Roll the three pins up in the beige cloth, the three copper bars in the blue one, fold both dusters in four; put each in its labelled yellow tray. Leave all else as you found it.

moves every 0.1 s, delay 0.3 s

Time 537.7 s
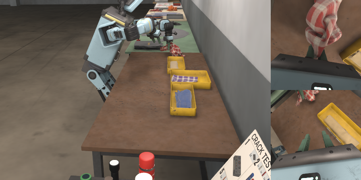C522 R542628834534579551582500443042e491591736 L572661904500600500534500406013e536608973

R506496519508498495500 L499482497500487500500
R506497519508499495500 L499484497500488500500
R506497520509499494500 L499485497500488500500
R506498521509499494500 L499486497500487500500
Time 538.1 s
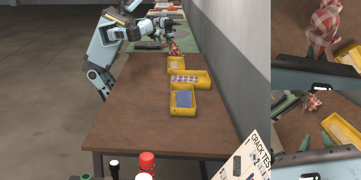C522 R544627842539570560584500445039e494593738 L572654903500600500551500414013e536604972

R507498522509499494500e512510508 L499486497500487500500
R507498524510499494500e513511509 L499488497500487500500
R507499524510499494500 L499489497500487500500
R506499523510499494500 L499490498500488500497
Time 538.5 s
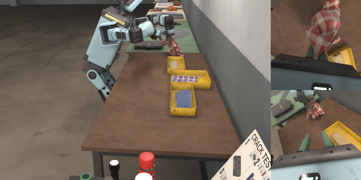C522 R547625851543558569585500447039e499597740 L571647902500600500567500426012e537601971

R506499522510499494500 L499491498500488500500
R505499519508499495500 L499492498500490500496
R503499513505499496500 L500494498500493500508
R502499507503499498500 L500497499500496500497
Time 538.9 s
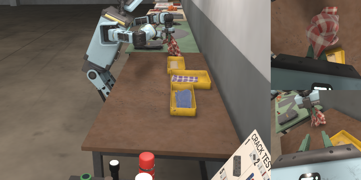C522 R550625861546544577586501448039e504604745 L571642901500600500580500440012e537599970

L500499500500499500497
Le499496501
hold
hold
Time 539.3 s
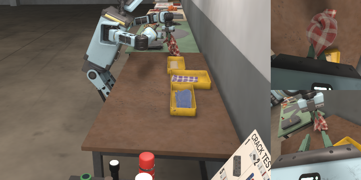C522 R552624867547535581586500450039e508611748 L571640900500600500586500449007e538598969

hold
hold
hold
hold
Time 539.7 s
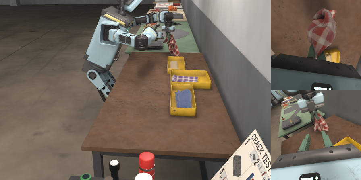C522 R552624867547534581586500450039e508611748 L571640900500600500586500449007e537597969

hold
hold
hold
hold
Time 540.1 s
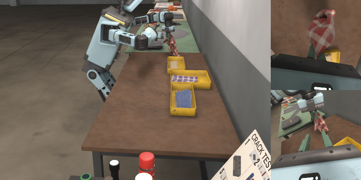C522 R552624867547534581586500450039e508611748 L571640900500600500586500449007e537597969

hold
hold
hold
hold
